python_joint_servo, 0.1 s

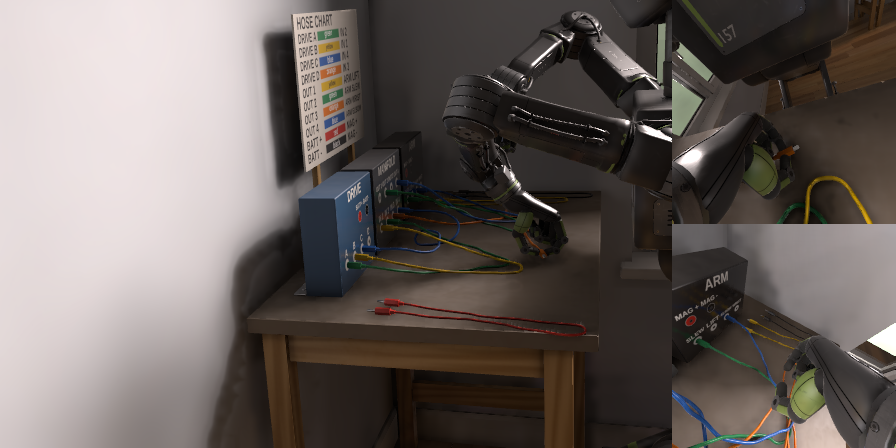R joints 138 42 -126 125 -87 102 -18, 404 -274 140, 23 0 -97, 1 -100 0, 9, tips 18 30 107, 18 64 108, 6 43 74, -10 40 66, -21 39 59. L joints 110 7 -119 103 -31 66 90, 261 -5 8, -6 18 -98, 94 33 0, 0, tips 18 -35 106, 19 -56 108, 7 -44 64, -10 -41 58, -22 -41 52. Torso joints 257. Base. Camera 136 1535 504, 32 -91 -26, -95 -31 -7
right.servo_j([2.401, 0.741, -2.200, 2.177, -1.517, 1.787, -0.319])
right.gripper.move(0.009)
right.move_thumb(0.018, 0.030, 0.107)
right.move_index(0.018, 0.064, 0.108)
right.move_middle(0.006, 0.043, 0.074)
right.move_ring(-0.010, 0.040, 0.066)
right.move_little(-0.021, 0.039, 0.059)
left.servo_j([1.924, 0.119, -2.079, 1.795, -0.548, 1.158, 1.569])
left.gripper.move(0.000)
left.move_thumb(0.018, -0.035, 0.106)
left.move_index(0.019, -0.056, 0.108)
left.move_middle(0.007, -0.044, 0.064)
left.move_ring(-0.010, -0.041, 0.058)
left.move_little(-0.022, -0.041, 0.052)
torso.move(0.257)
base.move(0.000, 0.000, 0.000)

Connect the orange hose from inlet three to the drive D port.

right.move_thumb(0.017, 0.029, 0.106)
left.servo_j([1.958, 0.116, -2.032, 1.751, -0.524, 1.276, 1.523])
left.move_thumb(0.020, -0.049, 0.098)
left.move_index(0.022, -0.042, 0.099)
left.move_middle(0.007, -0.044, 0.063)
left.move_little(-0.021, -0.041, 0.051)
